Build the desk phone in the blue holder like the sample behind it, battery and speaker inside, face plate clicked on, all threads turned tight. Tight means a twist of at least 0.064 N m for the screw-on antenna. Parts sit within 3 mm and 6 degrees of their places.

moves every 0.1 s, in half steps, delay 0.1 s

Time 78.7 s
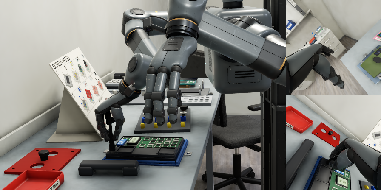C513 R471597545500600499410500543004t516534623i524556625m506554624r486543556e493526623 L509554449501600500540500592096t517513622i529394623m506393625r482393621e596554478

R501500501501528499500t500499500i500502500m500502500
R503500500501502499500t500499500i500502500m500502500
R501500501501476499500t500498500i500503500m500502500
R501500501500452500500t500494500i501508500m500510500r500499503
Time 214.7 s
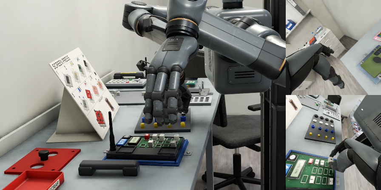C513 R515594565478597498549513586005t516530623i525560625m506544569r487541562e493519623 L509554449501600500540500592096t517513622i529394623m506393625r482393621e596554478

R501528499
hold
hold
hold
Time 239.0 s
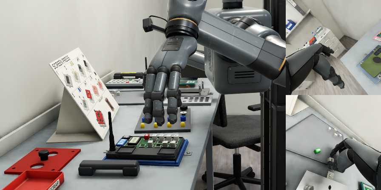C513 R502608740496600501406496535011t517527624i525565625m506543574r487540567e601587690 L509554449501600500540500592096t517513622i529394623m506393625r482393621e596554478

Rt500506500i499493500
Rt500505500i499493500
Rt500501499i499493499
Rt501505498i500495498r500500499
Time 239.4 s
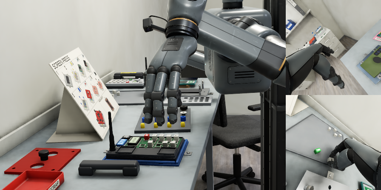C513 R502608740496600501407496535002t516533624i524558626m506543574r487540567e601587690 L509554449501600500540500592096t517513622i529394623m506393625r482393621e596554478

Rt501506498m500500498r500500497
Rm500500497
Rt501505499r500500497
Rm500500497
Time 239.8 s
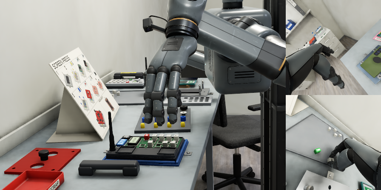C513 R502608740496600501407496535001t516533624i524557625m506543573r487540564e601587690 L509554449501600500540500592096t517513622i529394623m506393625r482393621e596554478

hold
Rm500500498r500501498
R500496500
R500480500
R500460500
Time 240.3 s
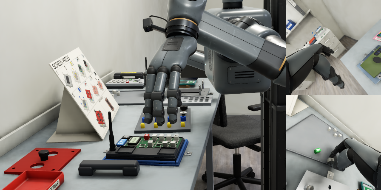C513 R502608740496600501407496535001t516533624i524557625m506543570r487541562e601587691 L509554449501600500540500592096t517513622i529394623m506393625r482393621e596554478

R500436500
R497418497
R487408479500490500500
R473408454499480499500
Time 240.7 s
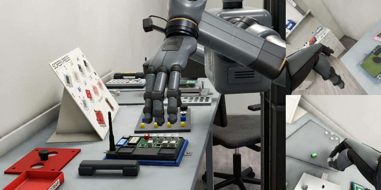C513 R502596740496600501407496535001t516533624i524557625m506543569r487541561e600584695 L509554449501600500540500592096t517513622i529394623m506393625r482393621e596554478

R458436423497466497500
R445468399497456497500
R440490390499452496500
R438498386499452496500
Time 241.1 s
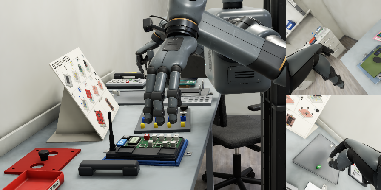C513 R494582725497600499401497513001t516533624i524557625m506543569r487541561e593580704 L509554449501600500540500592096t517513622i529394623m506393625r482393621e596554478

R438502386497450497500
R438502386497450497500
R438502386497450497500
R438500386497450497500
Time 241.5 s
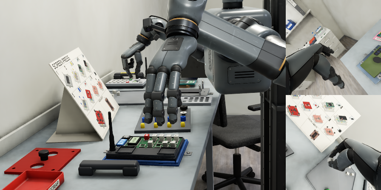C513 R480581701501600499403501477001t516533624i524557625m506543569r487541561e581577711 L509554449501600500540500592096t517513622i529394623m506393625r482393621e596554478

R444500383497448497500
R450502380499448496500
R458502377500446497500
R466500374500444497500
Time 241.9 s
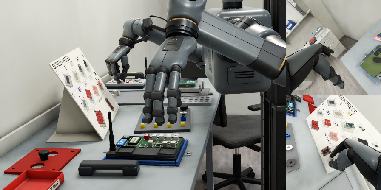C513 R469581676505600500418504442001t516533624i524557625m506543569r487541561e561571716 L509554449501600500540500592096t517513622i529394623m506393625r482393621e596554478

R479500370500442497500
R490500370500442497500
R503500368500442497500e401508456
R514500368500440497500
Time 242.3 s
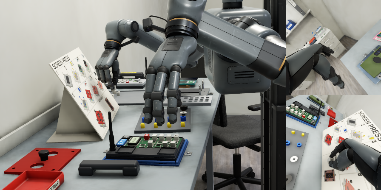C513 R464581649508600504449507414001t516533624i524557625m506543569r487541561e539568713 L509554449501600500540500592096t517513622i529394623m506393625r482393621e596554478

R529500371500442497500
R540498377501444499500
R551498382501444499500
R561500384501444499500
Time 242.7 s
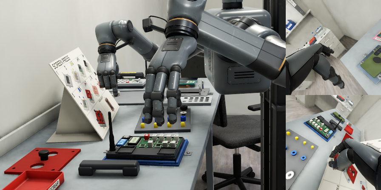C513 R470581621507599509490510401001t516533624i524557625m506543569r487541561e520569701 L509554449501600500540500592096t517513622i529394623m506393625r482393621e596554478

R570500389503448497500
R574498393504450499500
R578498398503450500500
R581500398501450499500
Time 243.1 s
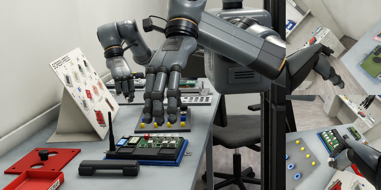C513 R484581597504599515530513405001t516533624i524557625m506543569r487541561e506569685 L509554449501600500540500592096t517513622i529394623m506393625r482393621e596554478

R580500399501450499500
R580500399503450500500
R580504399501452501500
R577508405501454501500e481476394
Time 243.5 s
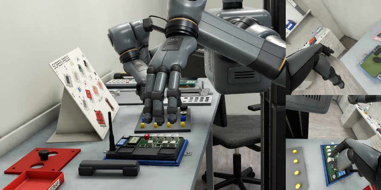C513 R501581575498598518562515423001t516533624i524557625m506543569r487541561e497567664 L509554449501600499540500592096t517513622i529394623m506393625r482393621e596554478

R564522423501462501500e482462421
R546538444500472500500e484456451
R528548466500484500500e493478473
R517552480497490500500e504506484
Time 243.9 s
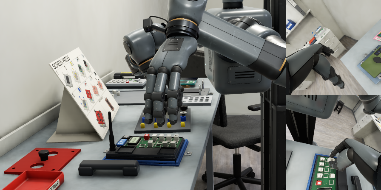C513 R515586558492598519582517445001t516533624i524557625m506543569r487541561e493559645 L509554449501600500540500592096t517513622i529394623m506393625r482393621e596554478

R507554490e508518497
R503548497499498499500
R500528500500500500500
hold
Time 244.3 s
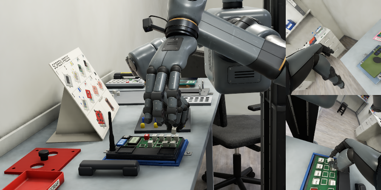C513 R517597555491598518584517449001t516533624i524557625m506543569r487541561e494561643 L509554449501600500540500592096t517513622i529394623m506393625r482393621e596554478

hold
hold
hold
R500510503499504501500
R500522503497508503500
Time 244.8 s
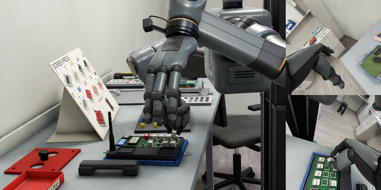C513 R517599555490598517584517448001t516533624i524557625m506543569r487541561e494561644 L509554449501600500540500592096t517513622i529394623m506393625r482393621e596554478

R500522503497508503500
R500514500
R501510499
R501508496
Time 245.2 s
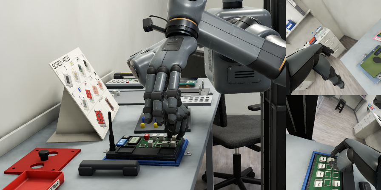C513 R517603555490598517581518445001t516533624i524557625m506543569r487541561e494563646 L509554449501600500540500592096t517513622i529394623m506393625r482393621e596554478

R501506496
hold
R501502499
R503502497
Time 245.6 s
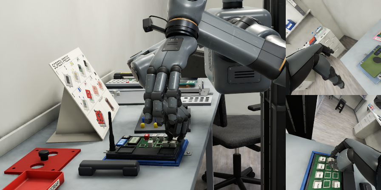C513 R517604555490598517581518445001t516533624i524557625m506543569r487541561e495564645 L509554449501600500540500592096t517513622i529394623m506393625r482393621e596554478

hold
Rt502504499i500497499
Rt501501500i500499500
Rt500499500i500501500
